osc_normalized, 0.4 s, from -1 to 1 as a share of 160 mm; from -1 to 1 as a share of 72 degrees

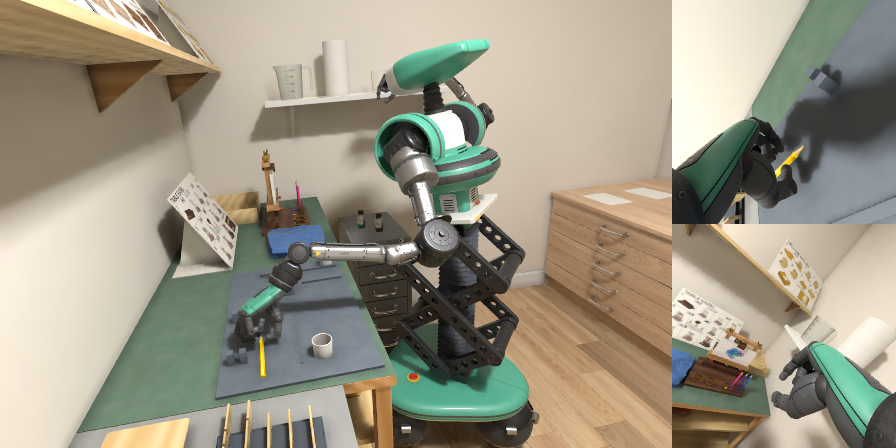R 363 -223 1244, 45 22 -86, 78 37 50, 9, tips 15 29 125, 15 64 126, 7 43 74, -10 40 66, -22 39 60. L 170 739 779, -23 27 -93, -69 -73 -4, 10, tips 18 -29 106, 18 -65 108, 6 -43 74, -10 -40 66, -22 -39 59. Base. Camera -416 1211 1315, 56 -75 -34, -82 -57 -8

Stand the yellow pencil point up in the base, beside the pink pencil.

[0.000, 0.000, 0.000, 0.000, 0.000, 0.000, 0.81, 0.000, 0.000, 0.000, 0.000, 0.000, 0.000, 0.000, 0.000, 0.000, 0.000, 0.000, 0.000, 0.000, 0.000, 0.000, 0.000, 0.000, -0.054, 0.000, 0.000, 0.000, 0.79, 0.000, 0.000, 0.000, 0.000, 0.000, 0.000, 0.000, 0.000, 0.000, 0.000, 0.000, 0.000, 0.000, 0.000, 0.000, 0.000, 0.000, 0.000]
